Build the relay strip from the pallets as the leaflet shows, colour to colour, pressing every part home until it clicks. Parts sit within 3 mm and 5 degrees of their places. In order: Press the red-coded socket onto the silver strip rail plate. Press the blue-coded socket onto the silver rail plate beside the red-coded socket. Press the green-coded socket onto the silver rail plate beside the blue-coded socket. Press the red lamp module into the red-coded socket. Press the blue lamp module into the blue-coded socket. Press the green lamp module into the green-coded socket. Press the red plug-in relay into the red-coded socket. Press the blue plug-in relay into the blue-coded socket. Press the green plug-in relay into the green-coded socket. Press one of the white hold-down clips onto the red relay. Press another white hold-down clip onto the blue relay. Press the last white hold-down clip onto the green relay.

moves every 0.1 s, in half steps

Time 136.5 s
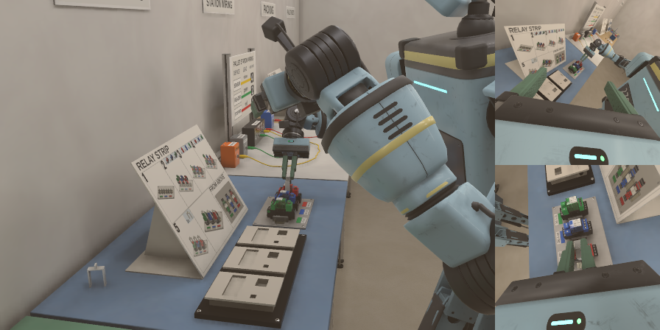C516 R535617599484571432403500523013e620576633 L522532451490534594593471521110e574568369

R500512500
R500516500
R500518500
R503518499501500498500
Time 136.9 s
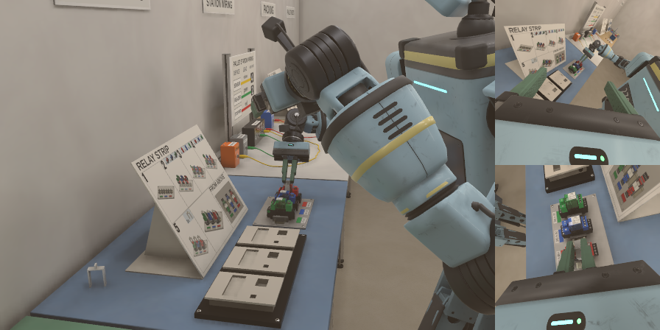C516 R535620599484571432403500523013e620577633 L522532451490534594593471521110e574568369

R503520497
R504520495503500497500
R503518497
R503514497501500498500
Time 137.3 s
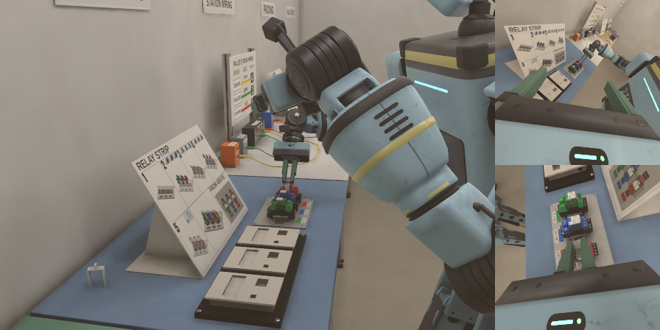C516 R535620599484572432403500523013e620577633 L522532451490533594593471521110e575568369

R501508498
hold
hold
hold
hold
